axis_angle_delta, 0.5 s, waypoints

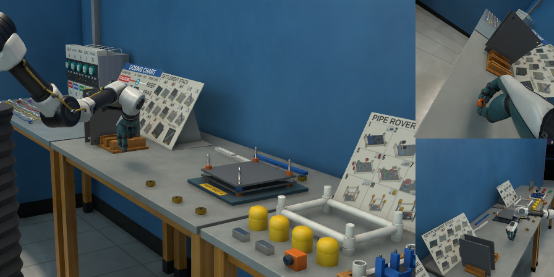R 597 -235 69, 0 1 -100, 75 66 1, 13, tips 15 31 125, 24 59 126, 6 58 125, -10 40 58, -21 40 53. Base. Camera -1352 -1411 615, 90 39 -22, 40 -92 0

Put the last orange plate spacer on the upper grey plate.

position: -3.8 -12.9 3.9; rotation: 0.07 0.01 -1.00 7.9; gripper: 0.0; thumb: 0.2 1.5 -0.4; index: -0.1 -0.8 -0.3; middle: 0.0 -0.5 -0.2; ring: 0.0 0.2 -0.3; little: 0.0 0.1 -0.2
base: 0.0 0.0 0.0
